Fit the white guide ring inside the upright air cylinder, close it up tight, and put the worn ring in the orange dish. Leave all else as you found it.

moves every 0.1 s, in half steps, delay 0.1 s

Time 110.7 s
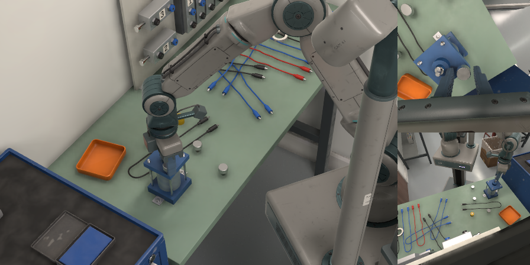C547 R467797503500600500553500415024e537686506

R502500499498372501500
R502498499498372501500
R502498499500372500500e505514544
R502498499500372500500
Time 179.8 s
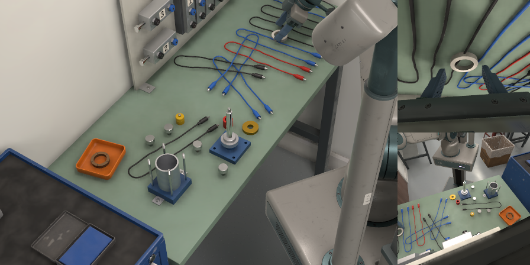C547 R545827658448585507486500401064e593744574

hold
hold
hold
R498500501500500500482
hold
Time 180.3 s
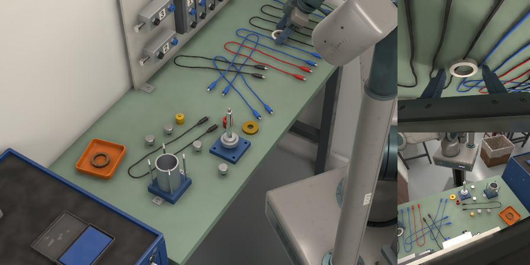C547 R546828658448585507486500401064e593744574

hold
hold
R501496497
R499476494500498500497e511484495
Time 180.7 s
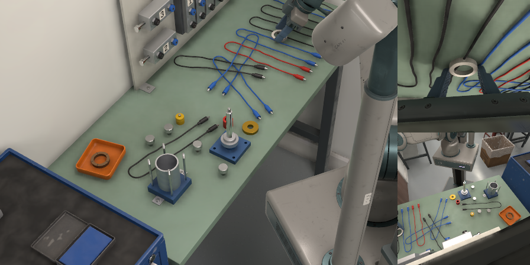C547 R545828658448585507486500401049e593744574

R496454486500496500500
R486434465500492500500
R475428439500488500500
R466426414500484500500
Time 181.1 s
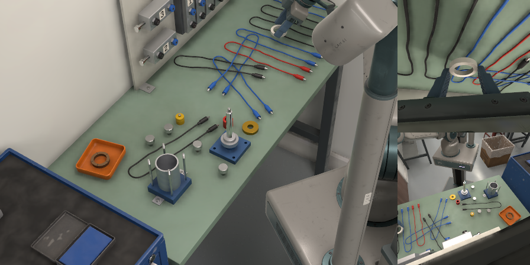C547 R543817651447585505491500400049e596732570

R463430398500480500500
R458434389498478501500
R458438387498478501500
R456444384498480501500
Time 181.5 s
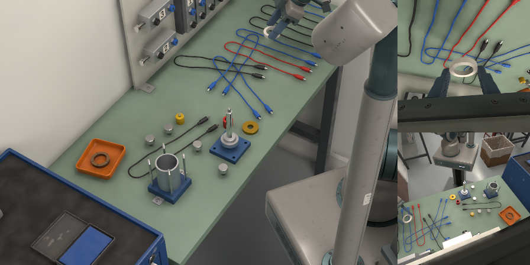C547 R535803630447585498505500400049e598712560

R456448384500480500500e502428444
R455450382500478500500e500436445
R453452383498478501500e496440444
R452456381498478501500e491442444
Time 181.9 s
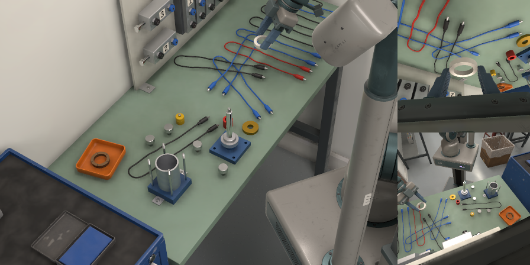C547 R526794606448585491519501402049e598698548

R451458379498478501500e489446443
R453462378500478500500e486450442
R453464378498478501500
R452468376498478501500
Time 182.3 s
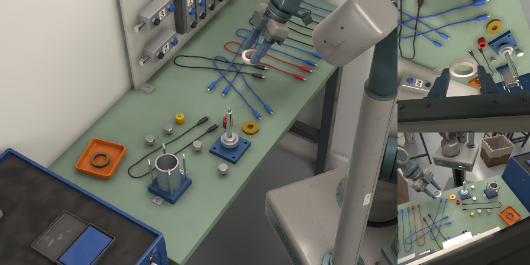C547 R517786581450585483533501406049e595688536

R452474376498480501500
R453482378500480500500
R455488382500480500500
R461502395500484500500e483484473
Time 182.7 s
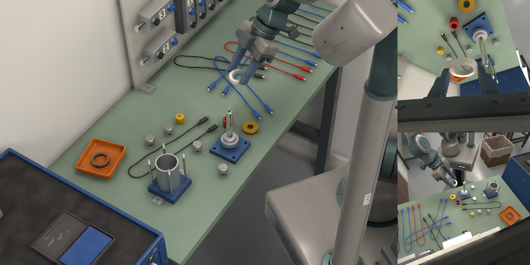C547 R508782556453585476546501411049e590680525

R469516415498488501500e488496493
R481532447498490501500e492508515
R490538474e493514528
R496526491e497512521
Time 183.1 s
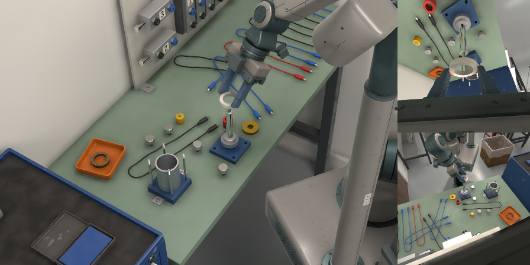C547 R503787544455585472553500415049e588681526

hold
hold
hold
hold
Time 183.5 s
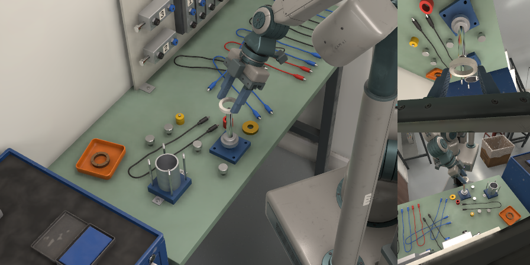C547 R503788543455585472552500415049e588681527

hold
R500526500
R500556500
R500588500
R500600500
